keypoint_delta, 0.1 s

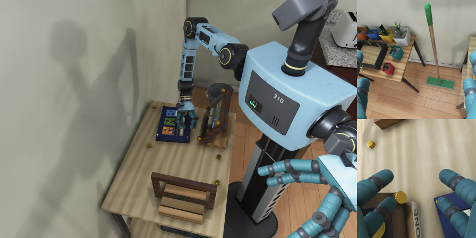R 29 944 831, 5 71 -71, -86 39 33, 49, tips 19 -33 131, 19 32 131, -19 33 131, -19 -33 131. L 164 382 159, -80 58 -16, -2 24 97, 112, tips 19 66 131, 19 -66 131, -19 -66 131, -19 66 131. Base. Camera 1089, -2 73 68, 100 2 0

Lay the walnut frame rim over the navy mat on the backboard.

R501493431498454472517492485t500500500i500500500m500501500r500499500 L499500500 B500500500
